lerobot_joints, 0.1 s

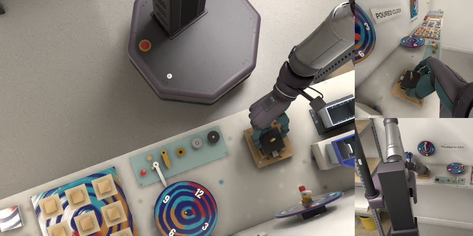R joints -3 65 -6 115 66 -45 53, 476 -165 54, 56 -17 -81, -26 -96 1, 34, tips 14 12 124, 15 77 125, 6 45 63, -10 43 56, -22 42 51. Torso joints 859. Base. Camera 411 -420 1320, -10 8 -99, 61 79 1
{"j1.pos": -3.0, "j2.pos": 65.4, "j3.pos": -6.3, "j4.pos": 115.1, "j5.pos": 65.7, "j6.pos": -45.3, "j7.pos": 53.3, "grip.pos": 36, "thumb_x.pos": 13.8, "thumb_y.pos": 11.9, "thumb_z.pos": 124.5, "index_x.pos": 14.9, "index_y.pos": 77.3, "index_z.pos": 125.2, "middle_x.pos": 6.4, "middle_y.pos": 45.4, "middle_z.pos": 62.8, "ring_x.pos": -10.1, "ring_y.pos": 43.2, "ring_z.pos": 55.8, "little_x.pos": -22.0, "little_y.pos": 42.0, "little_z.pos": 50.5, "t1.pos": 859.1, "forward.pos": 0.0, "left.pos": 0.0, "turn_left.pos": 0.0}

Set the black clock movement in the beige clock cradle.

{"j1.pos": -2.9, "j2.pos": 66.9, "j3.pos": -6.2, "j4.pos": 114.0, "j5.pos": 65.8, "j6.pos": -45.4, "j7.pos": 53.7, "grip.pos": 20, "thumb_x.pos": 14.9, "thumb_y.pos": 30.7, "thumb_z.pos": 122.4, "index_x.pos": 16.4, "index_y.pos": 59.3, "index_z.pos": 121.9, "middle_x.pos": 6.5, "middle_y.pos": 45.5, "middle_z.pos": 62.8, "ring_x.pos": -10.2, "ring_y.pos": 43.5, "ring_z.pos": 55.7, "little_x.pos": -21.6, "little_y.pos": 42.0, "little_z.pos": 50.5, "t1.pos": 859.1, "forward.pos": 0.0, "left.pos": 0.0, "turn_left.pos": 0.0}
